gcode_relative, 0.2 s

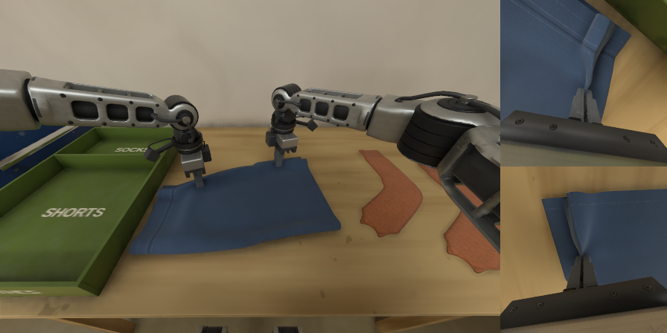R 560 -93 833, 0 0 -100, -96 -28 0, 2. L 468 147 832, 0 0 -100, 94 34 0, 2. Base. Head 0 40. Camera 125 0 1182, 76 0 -65, 0 -100 0

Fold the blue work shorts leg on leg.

T1 G91 G1 X9.4 Y2.2 Z-1.0 A0.0 B0.0 C0.0 S0.0
T2 G91 G1 X10.3 Y0.9 Z-1.4 A0.0 B0.0 C0.0 S0.0
